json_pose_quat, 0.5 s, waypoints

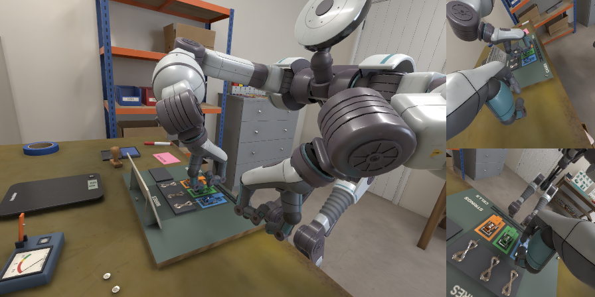R 640 42 49, 6 0 -100, -99 -14 -6, 3, tips 24 41 134, 27 76 135, 9 54 93. L 652 286 89, 0 0 -100, -25 97 0, 3, tips 24 -42 133, 27 -76 136, 9 -54 93. Base. Camera 918 526 357, -53 -79 -31, -84 53 9
{"right": {"position": [0.640, 0.042, 0.049], "rotation": [0.022, -0.755, 0.655, -0.022], "gripper": 0.003, "thumb": [0.024, 0.041, 0.134], "index": [0.027, 0.076, 0.135], "middle": [0.009, 0.054, 0.093]}, "left": {"position": [0.652, 0.286, 0.089], "rotation": [0.002, -0.125, 0.992, 0.000], "gripper": 0.003, "thumb": [0.024, -0.042, 0.133], "index": [0.027, -0.076, 0.136], "middle": [0.009, -0.054, 0.093]}, "base": [0.000, 0.000, 0.000]}

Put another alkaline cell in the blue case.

{"right": {"position": [0.652, -0.018, 0.053], "rotation": [0.005, -0.966, 0.256, -0.026]}, "left": {"position": [0.586, 0.201, 0.059], "rotation": [-0.001, 0.087, 0.996, 0.000], "index": [0.026, -0.076, 0.136]}}
